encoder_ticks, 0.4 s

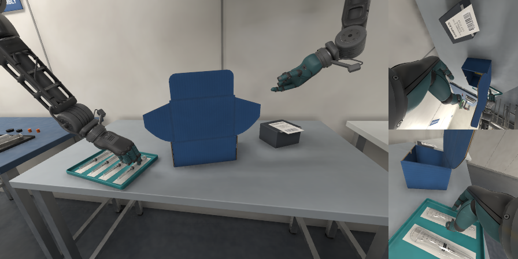R joints 14 60 -103 88 42 18 4, 85 -250 38, -23 21 -95, 59 81 4, 21, tips 15 22 125, 15 72 125, 6 43 74, -10 40 66. L joints 19 86 -85 110 129 -56 100, 122 279 261, -2 -99 -17, 74 -13 66, 29, tips 15 -16 124, 15 -77 125, 6 -43 74, -10 -40 66. Torso joints 654. Base. Camera 672 -141 366, -91 19 -37, 23 97 -6
2206,2731,878,3044,2527,2253,2093,21,15,22,125,15,72,125,6,43,74,-10,40,66,2260,3030,1083,3303,3516,1412,3185,29,15,-16,124,15,-77,125,6,-43,74,-10,-40,66,654,0,0,2048

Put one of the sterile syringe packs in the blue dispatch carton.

2206,2709,871,3009,2521,2267,2104,12,15,26,124,15,68,125,6,43,73,-10,41,64,2260,3030,1083,3303,3516,1412,3185,29,15,-16,124,15,-77,125,6,-43,75,-10,-40,65,654,0,0,2048
